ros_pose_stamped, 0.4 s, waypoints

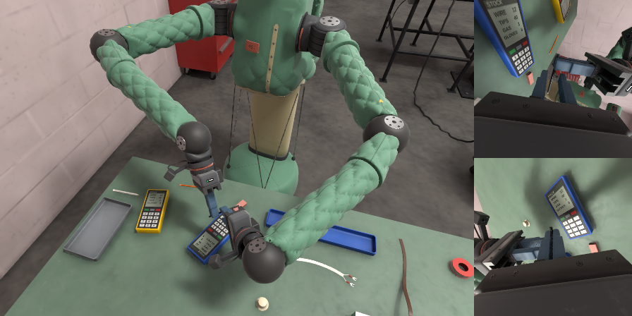R 898 156 116, 37 42 -83, -51 -65 -56, 4. L 895 190 118, -55 -70 -45, -31 -33 89, 22. Camera 1252 386 761, -63 -29 -72, -42 91 0
right_pose: {position: {x: 0.8981, y: 0.1559, z: 0.1163}, orientation: {x: -0.901, y: 0.318, z: -0.111, w: 0.273}}
right_gripper: {position: 0.0036}
left_pose: {position: {x: 0.8948, y: 0.1902, z: 0.1182}, orientation: {x: 0.800, y: -0.295, z: -0.163, w: 0.496}}
left_gripper: {position: 0.0225}

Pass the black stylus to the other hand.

right_pose: {position: {x: 0.8981, y: 0.1558, z: 0.1164}, orientation: {x: -0.901, y: 0.318, z: -0.111, w: 0.273}}
right_gripper: {position: 0.0004}
left_pose: {position: {x: 0.8831, y: 0.1754, z: 0.1085}, orientation: {x: 0.799, y: -0.296, z: -0.163, w: 0.496}}
